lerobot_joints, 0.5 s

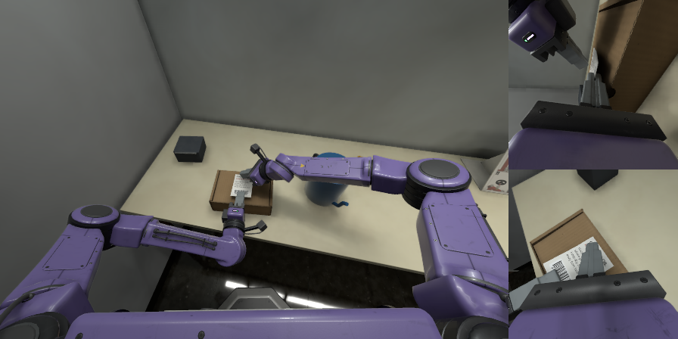R joints 86 31 70 95 62 25 13, 562 33 111, 38 63 -67, 86 -52 0, 0. L joints 61 32 67 116 -64 106 -14, 475 44 98, 97 -10 -21, -21 2 -98, 0. Torso joints 744. Base. Camera 125 -1 702, 61 -1 -79, -1 -100 0
{"right_j1.pos": 85.7, "right_j2.pos": 30.7, "right_j3.pos": 69.8, "right_j4.pos": 95.4, "right_j5.pos": 62.0, "right_j6.pos": 24.7, "right_j7.pos": 13.4, "right_grip.pos": 0, "left_j1.pos": 60.7, "left_j2.pos": 31.6, "left_j3.pos": 67.0, "left_j4.pos": 116.4, "left_j5.pos": -63.7, "left_j6.pos": 106.2, "left_j7.pos": -14.5, "left_grip.pos": 0, "t1.pos": 743.6, "forward.pos": 0.0, "left.pos": 0.0, "turn_left.pos": 0.0}

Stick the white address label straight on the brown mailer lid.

{"right_j1.pos": 83.6, "right_j2.pos": 29.7, "right_j3.pos": 69.5, "right_j4.pos": 93.4, "right_j5.pos": 60.5, "right_j6.pos": 23.2, "right_j7.pos": 14.2, "right_grip.pos": 0, "left_j1.pos": 60.7, "left_j2.pos": 31.6, "left_j3.pos": 67.0, "left_j4.pos": 116.3, "left_j5.pos": -63.5, "left_j6.pos": 106.0, "left_j7.pos": -14.3, "left_grip.pos": 0, "t1.pos": 743.5, "forward.pos": 0.0, "left.pos": 0.0, "turn_left.pos": 0.0}
